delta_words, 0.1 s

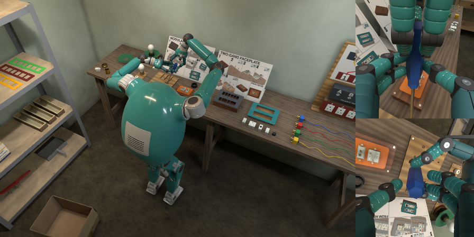R -17 1090 1547, -36 93 5, -93 -37 8, 35, tips 0 -27 146, 12 26 146, -12 26 146. L -39 1124 1548, 94 34 -10, -10 0 -99, 20, tips 0 19 145, 12 -18 147, -12 -18 146. Base. Camera 2171, 0 73 68, 100 0 0

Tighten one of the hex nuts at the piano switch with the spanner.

R right 0 open 1t500500499i500500500m500500500 L right 0 close 15t500480492i500517494m500516494
